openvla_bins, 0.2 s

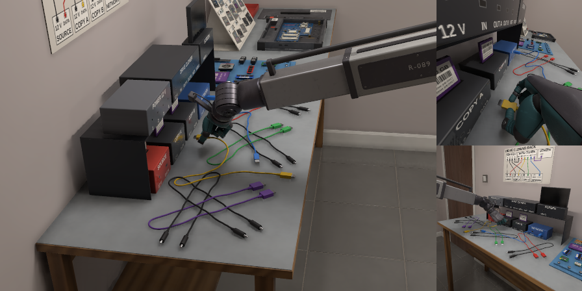R -48 -15 1660, -45 76 46, 25 -39 89, 0, tips 15 36 103, 20 62 104, 7 32 70, -8 29 64, -17 31 56. Base. Camera 777, -4 -89 -46

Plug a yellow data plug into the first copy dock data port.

117 133 133 128 126 127 0 128 128 128 128 128 128 128 128 128 128 128 128 128 128 128 128 128 128
